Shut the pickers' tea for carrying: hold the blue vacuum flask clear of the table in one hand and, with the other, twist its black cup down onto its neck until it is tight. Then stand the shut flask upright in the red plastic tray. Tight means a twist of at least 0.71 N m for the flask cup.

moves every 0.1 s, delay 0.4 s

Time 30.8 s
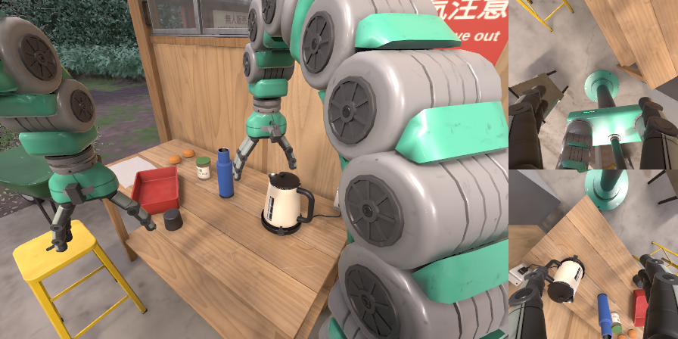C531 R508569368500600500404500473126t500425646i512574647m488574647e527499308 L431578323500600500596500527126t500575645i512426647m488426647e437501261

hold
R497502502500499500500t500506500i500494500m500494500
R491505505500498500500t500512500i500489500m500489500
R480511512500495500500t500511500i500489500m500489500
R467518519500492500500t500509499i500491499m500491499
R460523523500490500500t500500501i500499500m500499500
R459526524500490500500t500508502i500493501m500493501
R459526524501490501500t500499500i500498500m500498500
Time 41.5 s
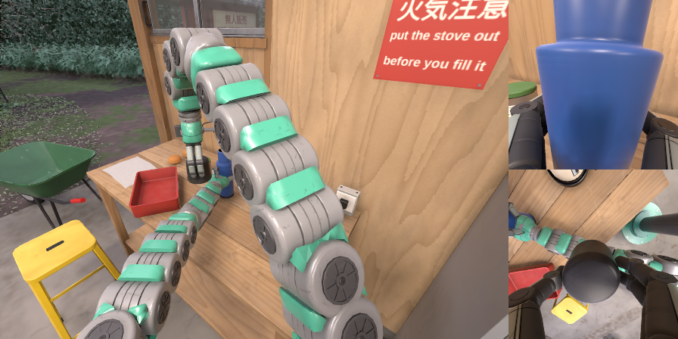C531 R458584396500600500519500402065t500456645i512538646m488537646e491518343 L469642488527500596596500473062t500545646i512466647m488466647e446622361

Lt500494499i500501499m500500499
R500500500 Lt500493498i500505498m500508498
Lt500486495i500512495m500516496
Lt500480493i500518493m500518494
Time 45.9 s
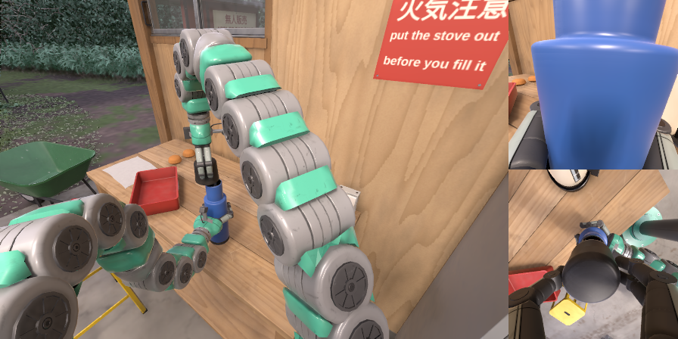C531 R465586396500600500522500402065t500456645i512538646m488537646e495516342 L471631407527500596596500473021t500526643i512488644m488488643e437573320

R500513500500497500500
R499515501500498500500
R500517500
R500520499
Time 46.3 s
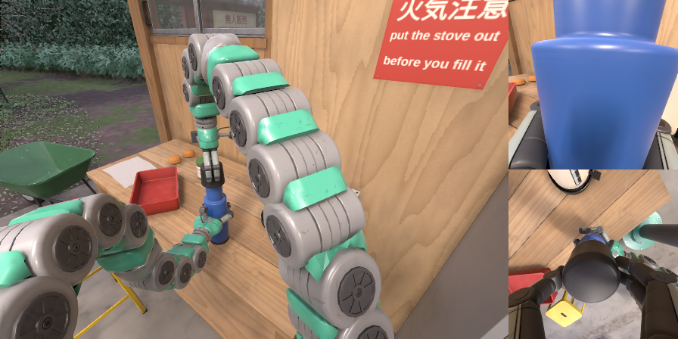C531 R468590396500600500526500403065t500456645i512538646m488537646e498516341 L471631407527500596596500473021t500526643i512488644m488488643e437573320

R500519500
R500516500
R500512500
R500508500500503500500
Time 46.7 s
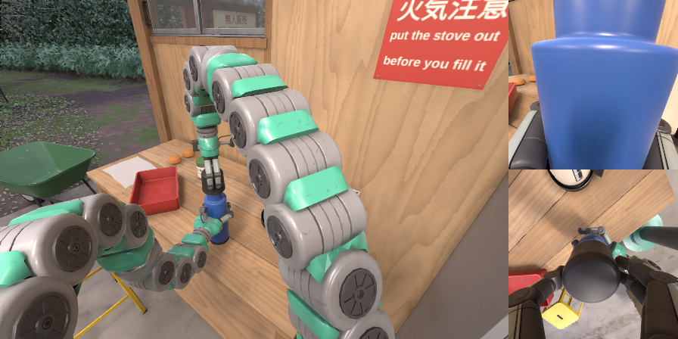C531 R468597396500600500528500404065t500456645i512538646m488537646e498518341 L471631407527500596596500473021t500526643i512488644m488488643e437573320

R500504500500514500500 L500499500499499501500
R499503500500528500500 L500498501499498501500
R499502500500542500500 L499498501499497501500
R498502500500551500500 L498498500498496501500
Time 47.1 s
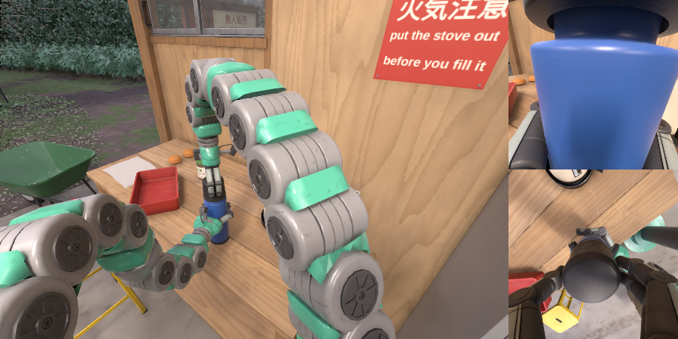C531 R468603396500600500526500404064t500456645i512538646m488537646e497520342 L471632407527500596596500473021t500526643i512488644m488488643e437574320

R499502500500554500500 L499498500498495501500
R499502500500554500500 L500497500498495500500
R499502501500555500500 L499498500498496500500m500511497
R499502501500555500500 L499498501499496501500
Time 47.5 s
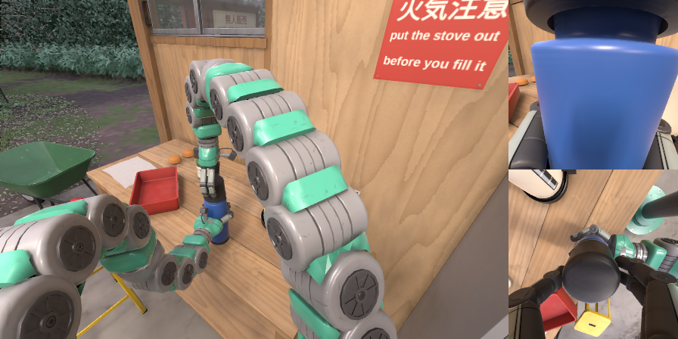C531 R468603396500600500471500404064t500456645i512538646m488537646e496520342 L470632408523499597597500477021t500526643i512488644m488488643e438574320

R499502501500555500500 L499498501498496501500
R499502501500555500500 L499498500498495501500
R500502501500555500500 L499498500498495501500
R500502501500555500500 L499498500498496501500
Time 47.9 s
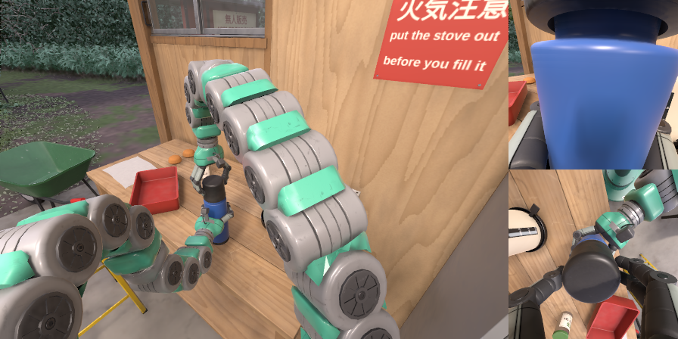C531 R467603397500600500411500454064t500456645i512538646m488537646e495521341 L470632408517499598599500483021t500526643i512488644m488488643e441575320

R499502500500555500500 L499497500499496501500
R500502501500555500500 L499497501499495501500i500509499m500510497
R500502501500555500500 L499498501498495501500
R501502500500555500500 L499498500498496501500
